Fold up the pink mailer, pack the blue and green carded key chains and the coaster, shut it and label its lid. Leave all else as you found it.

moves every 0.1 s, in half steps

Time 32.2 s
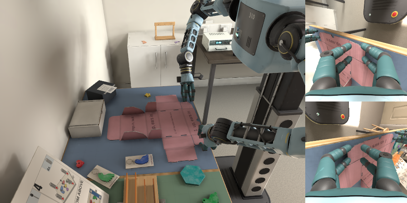C536 R541670480505578438507437422020t518482631i519518631m481518631r481478632e564578567 L548669408494578562508562422020t519518632i519482631m481482631r481523632e596587325

R503472493488500500500r500506499 L502474508511500503500r500492499
R504468491480500498500r500508499 L502468511520500502500r500491498
R504466488476498498500r500511498 L501464513525502503500r500489498
R505466478470498497500r500512497 L501464521530502503500r500488497
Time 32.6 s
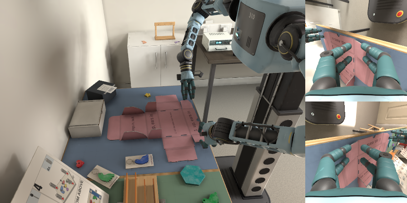C536 R541665479506573432507432427020t518482631i519518631m481518631r481473633e567576568 L548665408493573568507568427020t519518632i519482631m481482631r481526633e597584324

R506466471466498497500r500515497 L499468529534502503500r500485497
R507472458468498498500r500518496 L497474542532500502500r500484496
R506478445475498497500r500521496e488520491 L497480553524500502500r500486497
R505488436r500517496e471522483 L496490559r500498501
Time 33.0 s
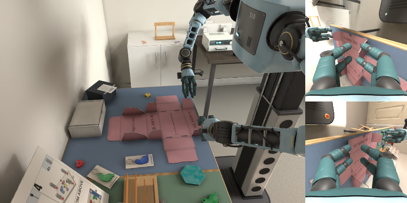C536 R542660475507562422506422438020t518482631i519518631m481518631r481488629e568577568 L548659414492562578506578438020t519518632i519482631m481482631r481506626e597585324

R506492433495500499500r500506499 L496494559504502500500r500504503
R506502433507500500500r500500501 L496502563493502500500r500507504
R509512434517500501500r500495503 L496512566483500499500r500510504
R510522440527498502500r500490504 L496522563473500498500r500512504
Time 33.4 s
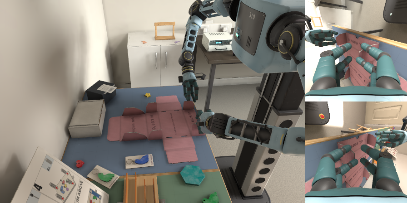C536 R543660464507563423506422437020t518482631i519518631m481518631r481498626e560580564 L547659423493563577506578437020t519518632i519482631m481482631r481507628e595592328

R511528444534498503500r500486506 L496530554466500497500r500513504
R505532455533500504500r500485505 L494534544466498497500r500511503
R500536465526502505500r500488503 L495538534474498499500r500508502
R498536478r500490502 L497536523484498500500
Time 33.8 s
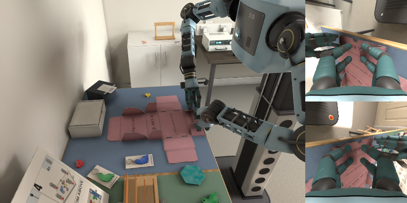C536 R544665456507575435508434425020t518482631i519518631m481518631r481484631e549582556 L546665431494576565507566425020t519518632i519482631m481482631r481520632e592602335

R499530487 L499530514
R501520495503502501500r500495501 L501520506r500502500
Lr500501500
R501482506 L503482493r500502501
